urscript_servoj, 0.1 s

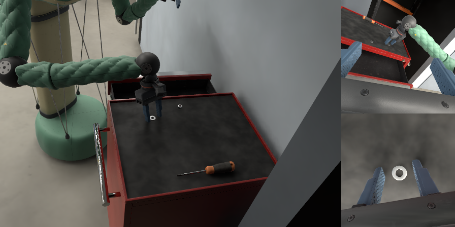R joints 33 40 -31 99 -144 94 47, 833 -380 975, 30 -11 -95, -33 -94 0, 46. L joints 2 17 -4 140 -114 60 -11, 578 89 1214, 53 -84 -7, -81 -53 26, 110. Torso joints 849. Camera 1215 -1139 1768, -28 69 -67, 86 49 14
servoj([0.5745, 0.6999, -0.5374, 1.7219, -2.5097, 1.6365, 0.8225]) # right
rq_move(149) # right
servoj([0.0379, 0.2953, -0.0778, 2.4506, -1.9913, 1.0450, -0.1863]) # left
rq_move(0) # left
set_torso([0.849])

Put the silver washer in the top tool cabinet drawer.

servoj([0.5741, 0.7008, -0.5364, 1.7214, -2.5077, 1.6364, 0.8214]) # right
rq_move(242) # right
